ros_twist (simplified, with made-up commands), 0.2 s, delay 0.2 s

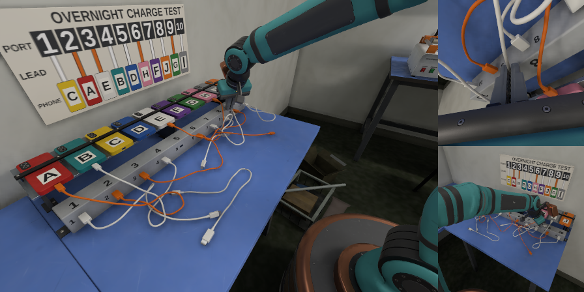R 523 -475 76, 16 -41 -90, 93 38 0, 3. Camera 526 227 403, 4 -80 -59, -100 -4 -2

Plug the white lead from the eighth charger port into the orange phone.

twist: {linear: {x: 0.005, y: -0.017, z: -0.004}, angular: {x: 0.25, y: 0.11, z: -0.04}}
gripper: {position: 0.026}
